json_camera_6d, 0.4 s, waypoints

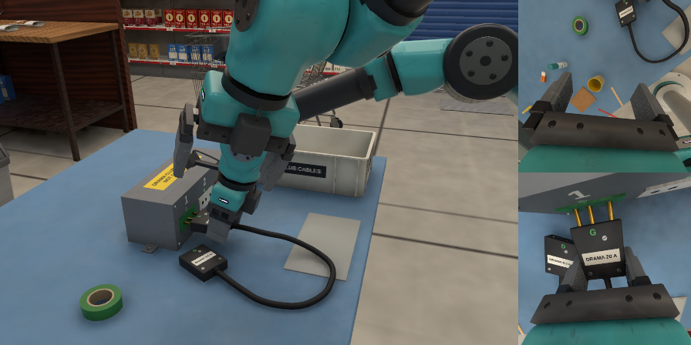R -66 100 825, -25 83 50, 33 -41 85, 55. L -38 -7 504, -33 73 61, 94 15 32, 94. Camera 486, -1 -90 -43
{"right": {"position": [-0.066, 0.100, 0.825], "rotation": [-0.912, -0.374, 0.169, 0.326, -0.409, 0.852], "gripper": 0.055}, "left": {"position": [-0.038, -0.007, 0.504], "rotation": [-0.138, -0.671, 0.728, 0.935, 0.154, 0.319], "gripper": 0.094}}

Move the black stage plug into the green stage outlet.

{"right": {"position": [-0.084, 0.098, 0.833], "rotation": [-0.912, -0.374, 0.165, 0.323, -0.412, 0.852], "gripper": 0.044}, "left": {"position": [-0.038, -0.007, 0.504], "rotation": [-0.138, -0.671, 0.728, 0.935, 0.154, 0.319], "gripper": 0.094}}
